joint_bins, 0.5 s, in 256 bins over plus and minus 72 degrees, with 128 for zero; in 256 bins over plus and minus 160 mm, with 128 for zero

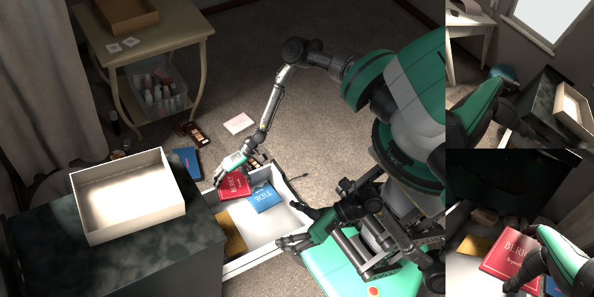R joints 36 75 -81 92 -42 -16 148, 411 -397 182, 9 25 -96, 97 -24 3, 96, tips 16 -18 120, 21 112 121, 4 111 124, -13 111 119, -28 105 102. L joints 21 14 -38 139 -13 -83 109, 480 -2 560, 50 -72 -48, -75 -64 19, 96, tips 15 12 123, 21 -106 124, 4 -106 125, -13 -107 122, -28 -104 102. Torso joints 155. Camera 940 447 1641, -31 -54 -78, -88 47 2

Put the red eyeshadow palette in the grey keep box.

153 144 119 128 191 135 84 255 127 127 128 128 128 128 128 128 128 129 127 129 128 128 128 128 128 128 128 128 128 128 255 128 128 128 128 128 128 128 128 128 128 128 128 128 128 128 128
